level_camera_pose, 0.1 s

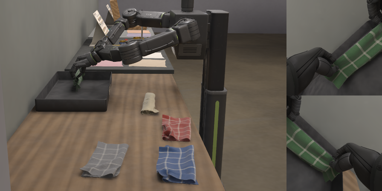R -352 489 2232, -31 95 -1, -95 -31 -5, 1, tips 15 36 102, 17 50 105, 3 48 104, -10 45 102, -23 46 92. L -345 490 2058, -30 95 -1, 95 30 2, 1, tips 14 -36 102, 18 -51 105, 3 -49 104, -11 -47 103, -24 -46 92. Base. Camera 570, 0 27 96, 100 -1 0
R412622808469595499405469495001t500500500i500500500m500500500r500500500l500500500 L414623765470595499595530502001t500500500i500500500m500500500r500500500l500500500 B500500500

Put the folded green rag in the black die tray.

R405627809468595499405468495000t500513494i500488496m501496498r500499500 L406627765469595499595531501000t501487495i499511496m500504499r500502499l500499500
